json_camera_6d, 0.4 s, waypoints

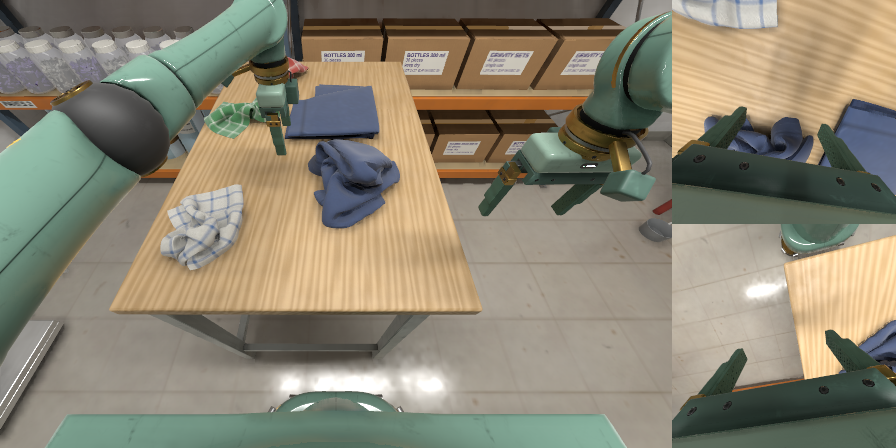R 298 -28 397, 0 57 82, -100 1 -1, 110. L -119 -204 568, 1 58 81, -2 -81 58, 100. Base. Head 0 55. Camera 1271, 0 -57 -82
{"right": {"position": [0.298, -0.028, 0.397], "rotation": [0.017, 0.820, -0.572, -1.000, 0.013, -0.010], "gripper": 0.110}, "left": {"position": [-0.119, -0.204, 0.568], "rotation": [-1.000, 0.016, -0.004, -0.016, -0.811, 0.585], "gripper": 0.100}, "base": [0.000, 0.000, 0.000], "head": [-0.001, 0.959]}

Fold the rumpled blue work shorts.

{"right": {"position": [0.298, -0.027, 0.397], "rotation": [0.025, 0.824, -0.566, -1.000, 0.017, -0.019], "gripper": 0.110}, "left": {"position": [-0.120, -0.204, 0.569], "rotation": [-1.000, 0.017, -0.005, -0.017, -0.811, 0.585], "gripper": 0.100}, "base": [0.022, 0.000, 0.002], "head": [0.001, 0.958]}
